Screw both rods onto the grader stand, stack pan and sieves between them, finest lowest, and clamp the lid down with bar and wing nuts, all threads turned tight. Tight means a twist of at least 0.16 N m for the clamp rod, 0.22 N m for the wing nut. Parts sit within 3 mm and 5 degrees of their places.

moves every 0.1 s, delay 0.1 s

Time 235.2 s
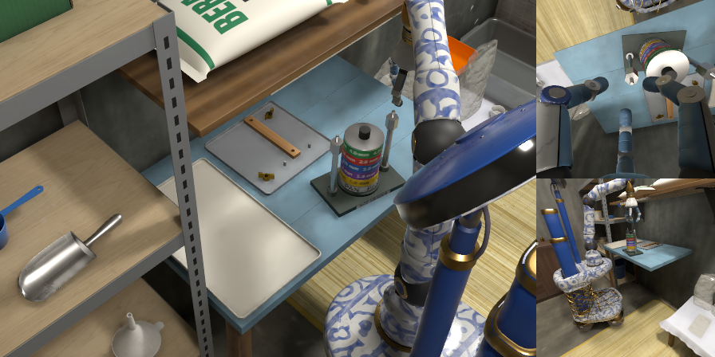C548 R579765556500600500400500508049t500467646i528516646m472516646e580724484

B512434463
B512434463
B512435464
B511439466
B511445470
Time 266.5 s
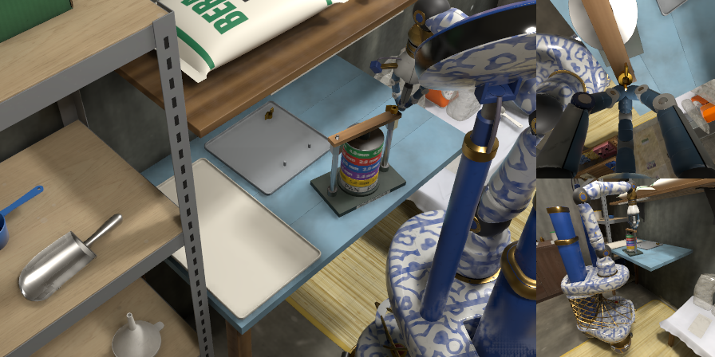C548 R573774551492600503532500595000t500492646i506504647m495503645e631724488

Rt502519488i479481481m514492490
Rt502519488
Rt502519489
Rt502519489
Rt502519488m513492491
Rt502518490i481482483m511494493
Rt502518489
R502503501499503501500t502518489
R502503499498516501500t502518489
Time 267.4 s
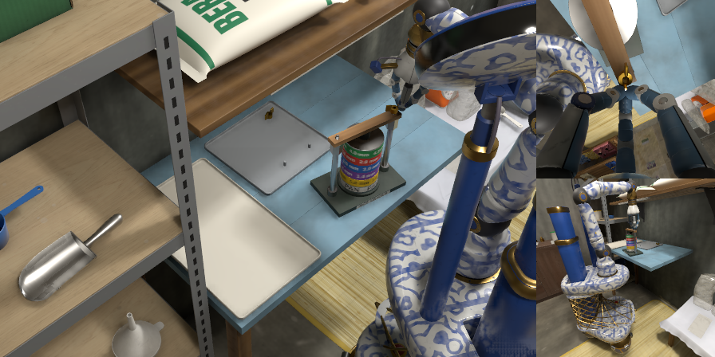C548 R573774551492600503532500595000t500492646i506504647m495503645e631724489

R502503497497530501500t502519489i479481482m512493492
R501503495496542501500t502521487i477480479m514491490
R500503494495550501500t502522486i475479477m516490488
R498503494495554501500t502523486i474478476m517489487
R497502495496550501500t502522486i475479477
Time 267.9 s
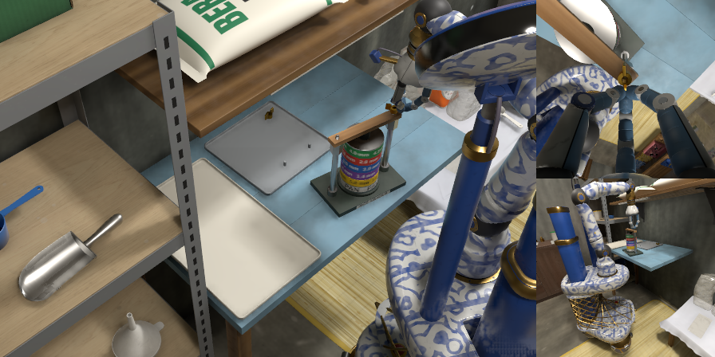C548 R573774548491600502578505562000t500492646i506504647m496503645e630725485

R498500497497531501500t502522486
R500499500t502522486m516490488
Rt502520488i478481480m512492491
Rt502522486i475480477m514490489
Rt502523485i474479476m515490488
Rt502523485
R501501501t502523485
Rt502523485
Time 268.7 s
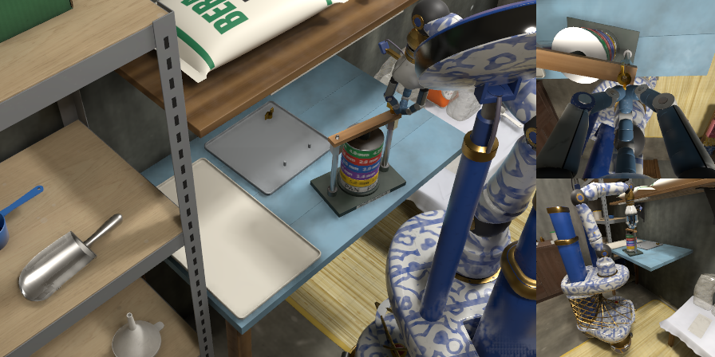C548 R572774546492600502598508520000t500492646i507503647m496503645e628725483

Rt502523485m515490489
Rt502523485
Rt502519489i478484482m512492492
R501500502t501507496i491493494m505497497
R501499502t500499500i501500500m500500499
Rt500498500i502500500m498500500
Ri502500499m498501499
Rt500499499i502500499m498501499
Rt500496499i504502499m496503500
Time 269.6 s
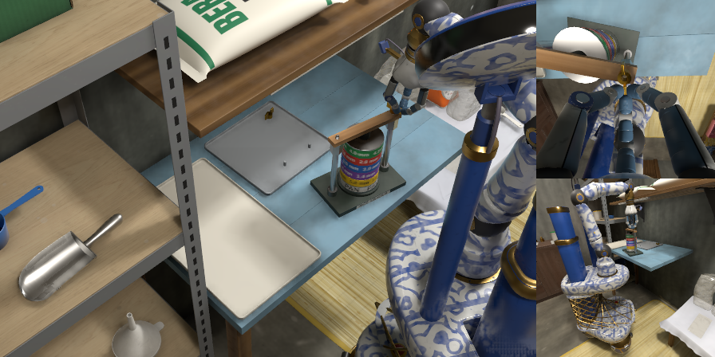C548 R572774547492600502598508520003t500489647i509505647m494504645e628725483

Rt500489499i509506499m490506501
Rt500485500i512508500m486508502
Rt500484500i514509500m484509501
Rm488507501
Rt500495500
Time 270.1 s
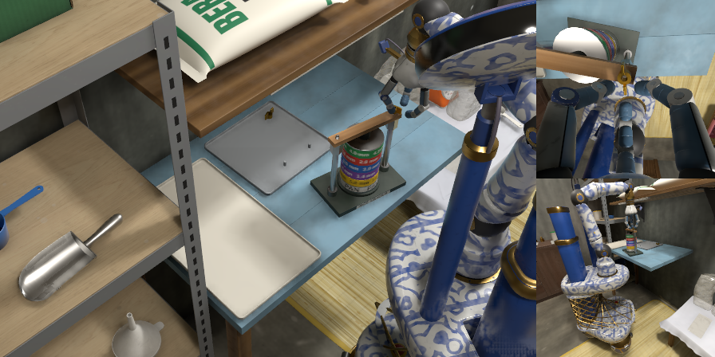C548 R572774547492600502598508520037t500471646i523513646m479513646e628725483

hold
hold
hold
Rm499500500
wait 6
R500501503500500499500
R498501504500500498500
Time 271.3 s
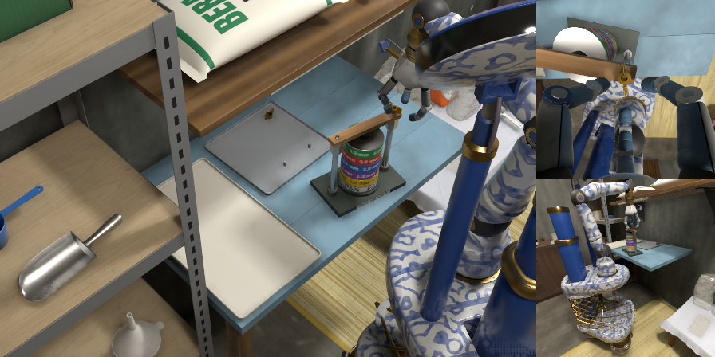C548 R572774547492600502598507520046t500469646i527515646m473515646e627725483

R496502506500500497500
R495502506500500497500
R495501507501500497500
R496501506501500497500
R496501506500502499500
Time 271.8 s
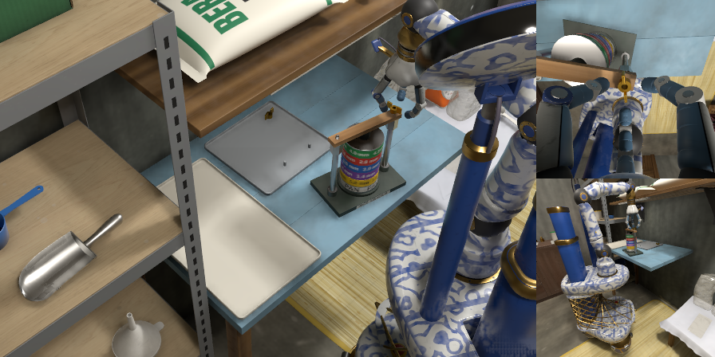C548 R570774549497600503598502520046t500469646i527515646m473515646e625724487

R498502504499512500500
R500502502499523501500
R503502500499528501500
R505501499500528501500
R506501498500519501500
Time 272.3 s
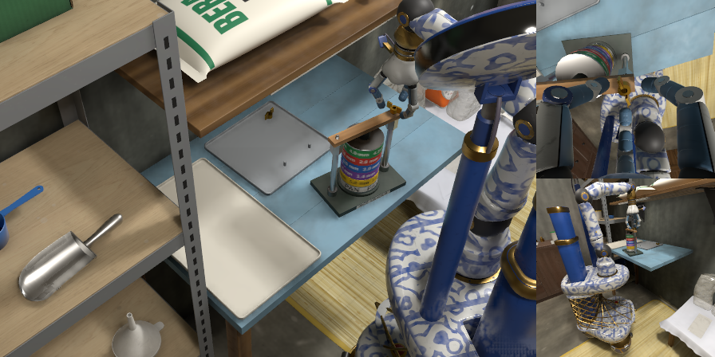C548 R570774549498600503598502482046t500469646i527515646m473515646e623724487

R506502498
hold
R502501501
hold
hold
R504502508
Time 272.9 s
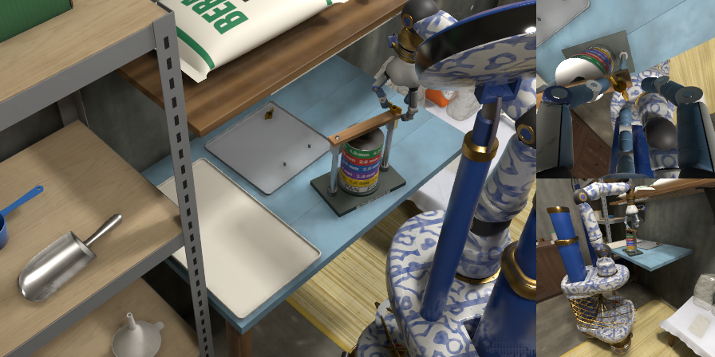C548 R571774548498600503597503476046t500469646i527515646m473515646e624724485

R507503513
R514503514
R521502511500501500500
R524502502t500502500
R522502490
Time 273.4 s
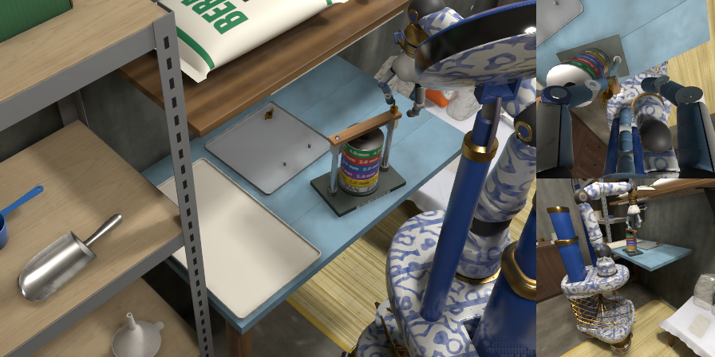C548 R577775553498600503597503475048t500466647i527515646m473515646e624724484

R513501481
R502501477t500505499
R489502480t500505499
R481502487
R477501500
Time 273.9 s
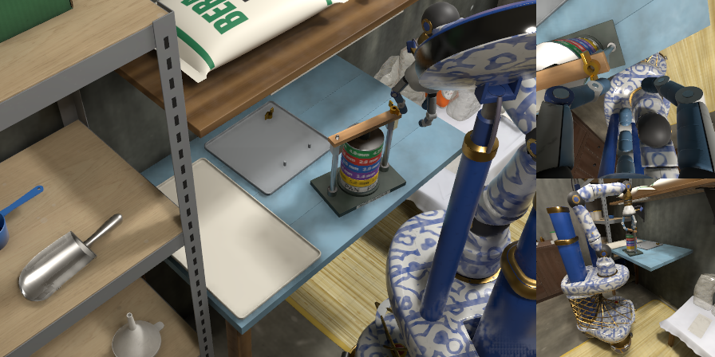C548 R578775543498600504597503475043t500473646i527515646m473515646e627726477

R478501512t500497501
R486502522t500496501
R497502526t500495501
R510502524t500494501
R520502518500500500500t500495501
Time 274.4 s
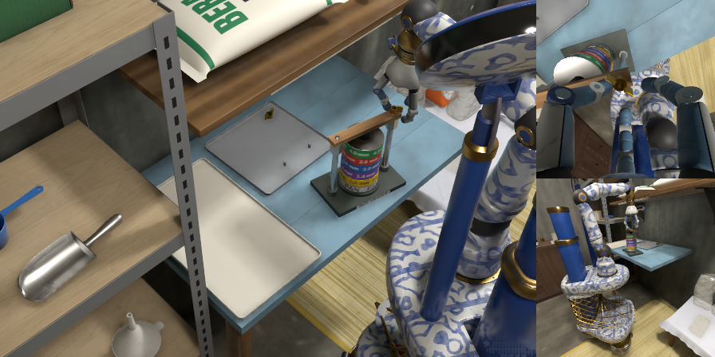C548 R571775550498600503597503476045t500471646i527515646m473515646e623724486

R525502506t500497501
R525501494
R518501483t500503500
R508502478t500505499
R494502478t500507499e508505486
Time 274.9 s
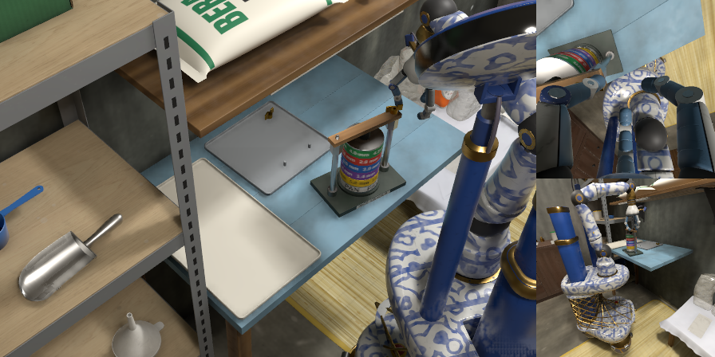C548 R581775549498600503597503475050t500463648i527515646m473515646e625725480

R483501483t500505499
R477501495
R477502507
R483502518t500497500
R492502525
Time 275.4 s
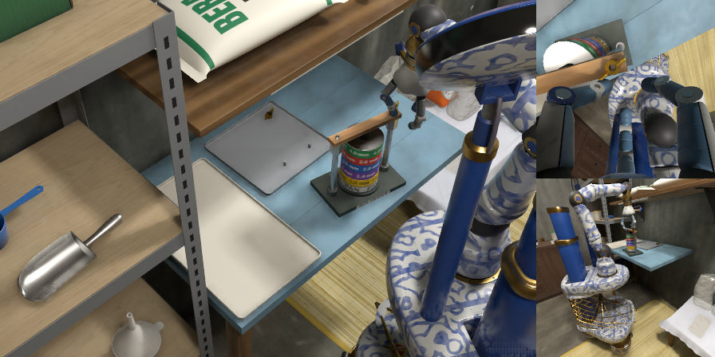C548 R572775544499600503597502475043t500473646i527515646m473515646e624725482

R505502525t500495501
R516502522t500495501
R524502511t500497501
R525501499
R521501487t500502500
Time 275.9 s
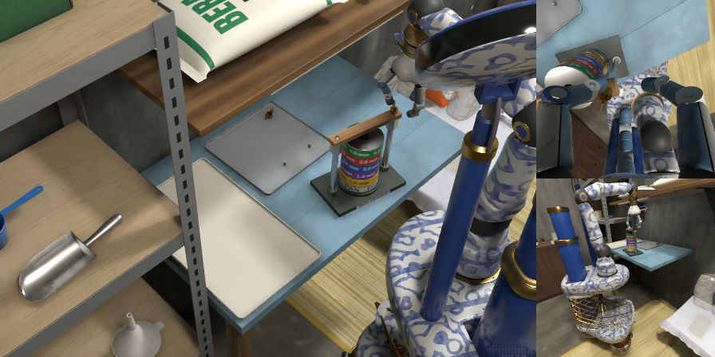C548 R576775553498600503597503476048t500466647i527515646m473515646e623724485

R512501480t500504499
R500501477t500506499
R488501480t500506499
R479502491
R476502502
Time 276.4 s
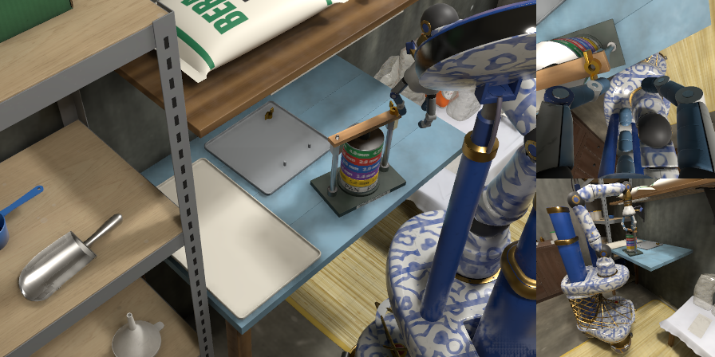C548 R578775543498600504597503475044t500472646i527515646m473515646e626726477

R480502514t500498500
R488502522t500496500
R500502526t500495501
R511502524t500495501
R521501515t500496501
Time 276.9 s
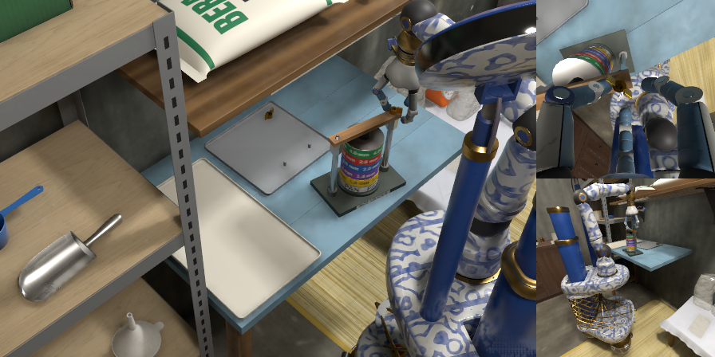C548 R572776550498600503597502476045t500470646i527515646m473515646e622724486

R526501504
R524501492t500501500
R517502483t500504499
R504502477t500505499
R494501478t500506499
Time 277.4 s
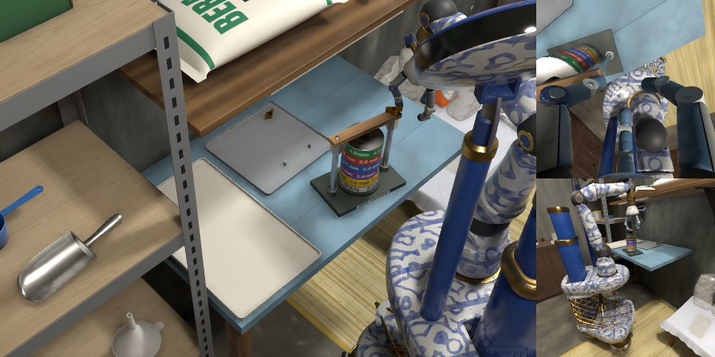C548 R581776549498600503597503475049t500464647i527515646m473515646e625726479

R487501486t500504500e504501496
R485501495
R490502501
Rt500497501
Rt500496501
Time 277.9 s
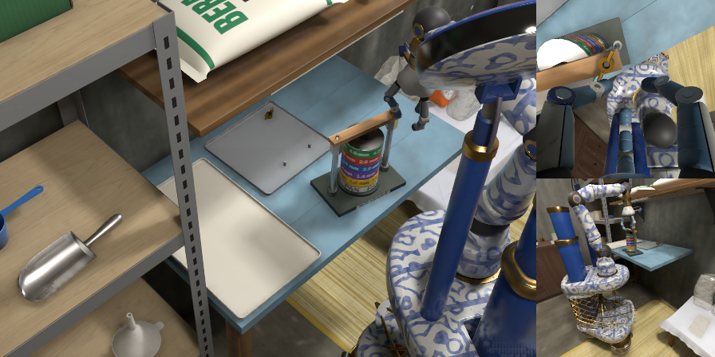C548 R576776542498600503597502475043t500473646i527515646m473515646e626726477

Rt500495501
hold
R501499502t500503500i497498500m504498500
R501495502t500510500i492495500m509495500
R502491502500498500500i490494500m510494500
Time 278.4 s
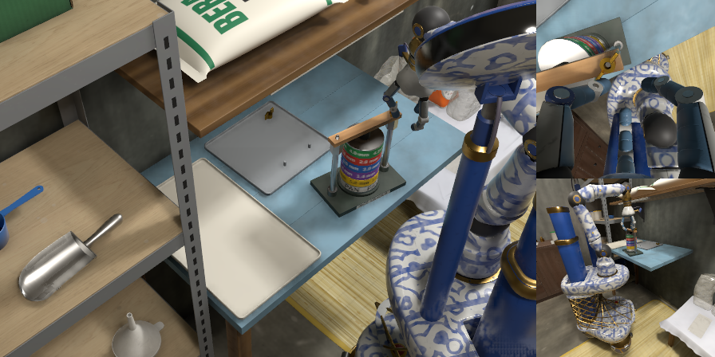C548 R576775542498600503597503476041t500472646i525515646m475514647e626726477

R502489502500494500500t500503499i495497498m505497498
R501491502500484499500t500501500i499500500m501500500
R498495504500467498500i499500500m501500500
R496499505500453498500t500508497i490494496m510494496
R495501505501447498500t500500501i500500501m500500501
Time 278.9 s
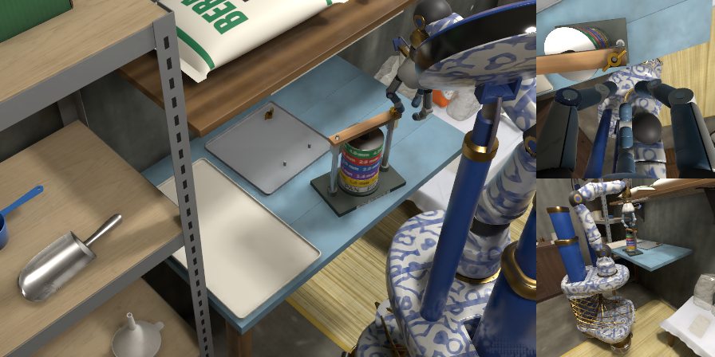C548 R575770543498600503599501510026t500480646i518511646m482511646e627725481

R495501505501447499500t500499500i500500501m500500501
R495501505501447499500t500506498i493496497m508496497
R495501506501447498500t500501500i499500500m501500500
R495501505501447498500t500507498i492495496m509495496
R494501505501446498500t500496502i504502502m495503502
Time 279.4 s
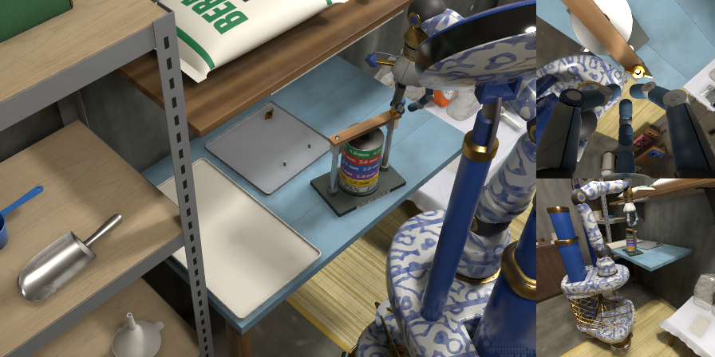C548 R572770545498600503548498588012t500485645i512507644m489507644e629724487

R495501505501446498500i504502502
R495501506501447498500m494503503
R495501506501447498500
R495502505501447498500i501501501
R495502505501446498500
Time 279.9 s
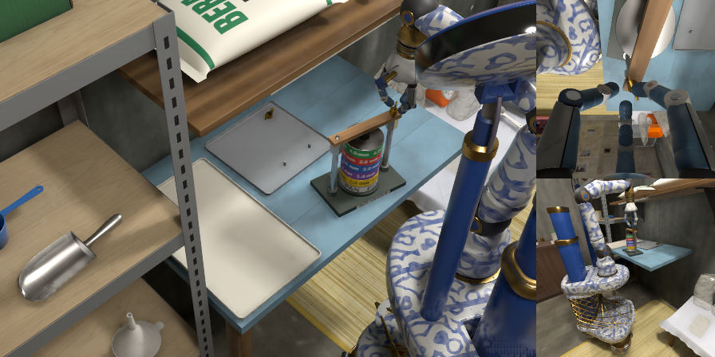C548 R569770547498600503454496589020t500482646i515509646m484509647e630724492

R495502505501449498500
R496504505501458499500
R497506504500470499500
R499510502500485499500
R500512502
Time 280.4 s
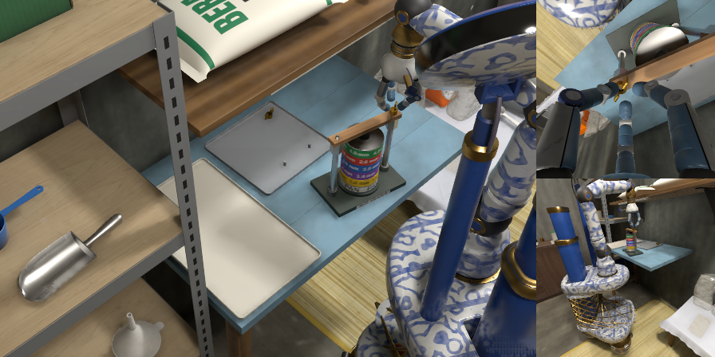C548 R567771548498600503407497537021t500481646i516509647m484509647e629723494

R501511501
R501508502e502500502
hold
hold
hold
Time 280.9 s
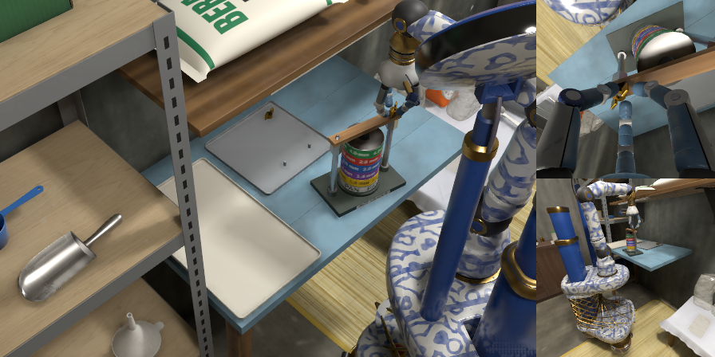C548 R567776548498600503406497534021t500481646i516509647m484509647e630723495

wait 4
R500502502
hold
hold
hold
R501500503499518501500
R501500504499537502500
